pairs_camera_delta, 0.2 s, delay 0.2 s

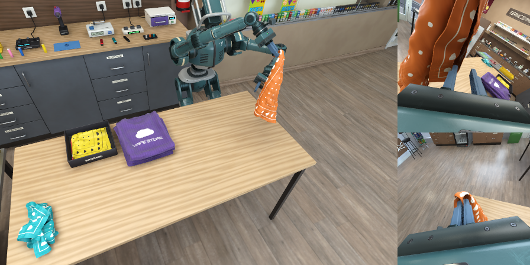R 381 -381 1166, 61 78 9, -60 54 -59, 3. L 342 -232 1365, -46 71 -54, -85 -52 4, 29. Base. Camera 1102, 6 -69 -72

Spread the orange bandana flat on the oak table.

R: position x=+0 y=+0 z=+0 rotation rx=+0.0 ry=+0.0 rz=-0.1 grip=-3 | L: position x=-2 y=+1 z=+2 | base forward=+0 left=+0 turn_left=+0.0
